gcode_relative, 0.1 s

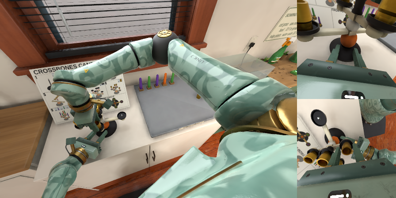R 465 -8 147, 0 2 -100, -91 42 1, 38. L 500 0 27, 57 -76 -30, -80 -60 0, 41. Base. Head -37 48. Camera 153 -47 551, 54 -40 -74, -60 -80 0

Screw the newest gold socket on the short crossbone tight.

T1 G91 G1 X-0.1 Y0.0 Z0.0 A-0.1 B-0.6 C11.3 S38.4
T2 G91 G1 X0.0 Y0.0 Z0.0 A0.0 B0.0 C0.0 S40.3
